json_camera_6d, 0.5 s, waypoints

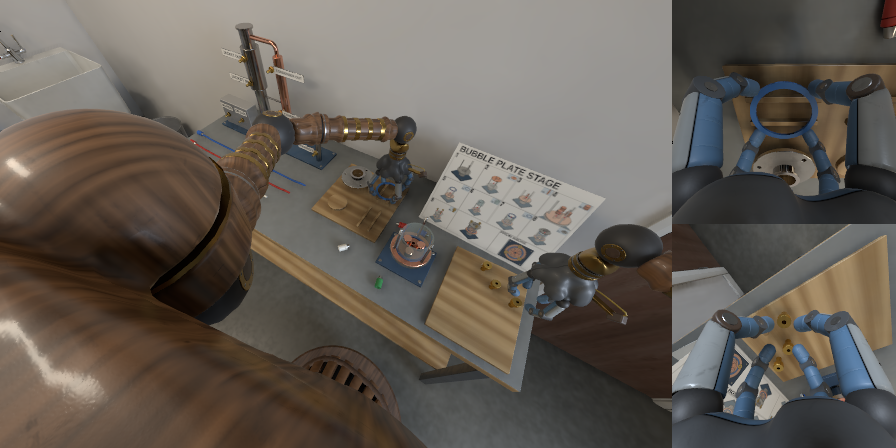R 547 201 691, 1 57 82, -95 -25 18, 46, tips 0 -33 179, 33 0 179, 0 33 179, -32 0 179. L 217 -141 1017, 1 57 82, 20 80 -56, 97, tips 0 58 178, 58 0 179, 0 -58 179, -58 0 178. Camera 1610, 0 -57 -82
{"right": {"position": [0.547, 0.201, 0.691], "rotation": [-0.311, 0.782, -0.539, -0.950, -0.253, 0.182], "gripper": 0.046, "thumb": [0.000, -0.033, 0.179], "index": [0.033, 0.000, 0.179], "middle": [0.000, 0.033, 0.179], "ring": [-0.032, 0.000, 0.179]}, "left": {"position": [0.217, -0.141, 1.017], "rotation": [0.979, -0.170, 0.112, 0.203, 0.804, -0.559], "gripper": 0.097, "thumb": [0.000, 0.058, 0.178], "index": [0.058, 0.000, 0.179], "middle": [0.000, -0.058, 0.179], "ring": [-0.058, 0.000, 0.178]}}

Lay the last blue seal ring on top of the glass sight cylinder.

{"right": {"position": [0.547, 0.201, 0.691], "rotation": [-0.311, 0.782, -0.539, -0.950, -0.253, 0.182], "gripper": 0.046, "thumb": [0.000, -0.033, 0.179], "index": [0.033, 0.000, 0.179], "middle": [0.000, 0.033, 0.179], "ring": [-0.033, 0.000, 0.179]}, "left": {"position": [0.222, -0.146, 0.926], "rotation": [0.979, -0.171, 0.110, 0.204, 0.803, -0.560], "gripper": 0.082, "thumb": [0.000, 0.053, 0.177], "index": [0.050, 0.000, 0.177], "middle": [0.000, -0.051, 0.177], "ring": [-0.050, 0.000, 0.177]}}
